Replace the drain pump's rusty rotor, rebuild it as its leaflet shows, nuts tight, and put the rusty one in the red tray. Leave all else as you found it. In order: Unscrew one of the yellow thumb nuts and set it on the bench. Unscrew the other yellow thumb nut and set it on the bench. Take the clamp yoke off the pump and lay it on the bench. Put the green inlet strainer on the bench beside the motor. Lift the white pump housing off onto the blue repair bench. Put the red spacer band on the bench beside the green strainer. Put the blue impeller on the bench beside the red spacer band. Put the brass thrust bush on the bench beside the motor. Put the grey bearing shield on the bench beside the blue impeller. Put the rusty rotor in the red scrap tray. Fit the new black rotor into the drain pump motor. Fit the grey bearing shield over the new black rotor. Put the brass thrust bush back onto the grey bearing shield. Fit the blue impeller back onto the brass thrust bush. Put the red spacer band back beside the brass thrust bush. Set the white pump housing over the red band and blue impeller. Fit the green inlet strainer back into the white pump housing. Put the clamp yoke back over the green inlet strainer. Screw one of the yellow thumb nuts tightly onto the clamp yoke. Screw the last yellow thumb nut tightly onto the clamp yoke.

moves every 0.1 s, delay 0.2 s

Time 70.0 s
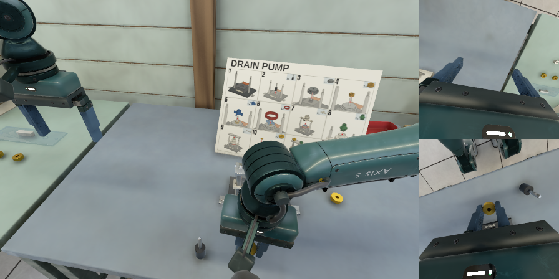C539 R520605293500600500403500526027e594539296 L428568335500600500401500515110e379534283 E509539

R500520493500504500500
R500514498
R500507500
hold
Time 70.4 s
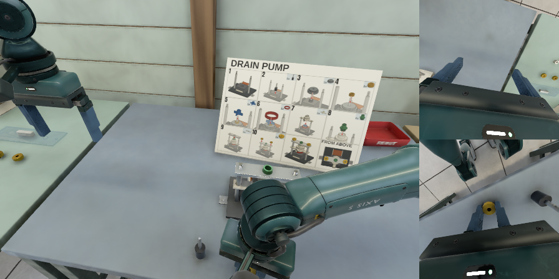C539 R520615288500600500407500537027e593546296 L428568335500600500401500515110e379534283 E509539

hold
R500500500500500500512
hold
hold
hold
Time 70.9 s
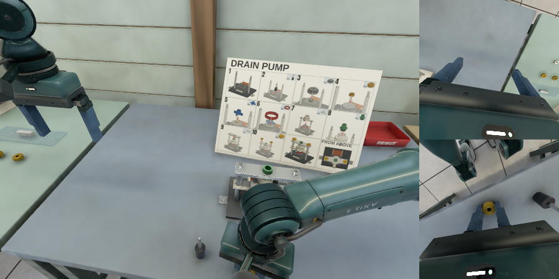C539 R520616289500600500407500537027e593547296 L428568335500600500401500515110e379534283 E509539

R500498500
R501488501500501500500
R502479502500503500500
R503478504500508500500
